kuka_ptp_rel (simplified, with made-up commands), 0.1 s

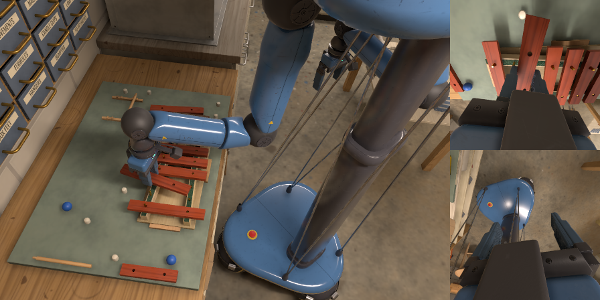R joints 4 -40 142 0 -102 1, 195 -223 127, 0 0 -100, -7 -100 0, 94. L joints 65 -3 115 0 -112 -32, 219 510 121, 0 0 -100, 54 -84 0, 29. Torso joints 770. Base. Camera -307 695 930, 46 -41 -79, -62 -79 4

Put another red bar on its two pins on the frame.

R: PTP_REL {A1 -0.02, A2 0.05, A3 -0.02, A4 0.00, A5 -0.03, A6 0.02}
L: PTP_REL {A1 1.86, A2 -1.36, A3 0.58, A4 -0.20, A5 0.83, A6 1.29}
L: GRIP(0.0)
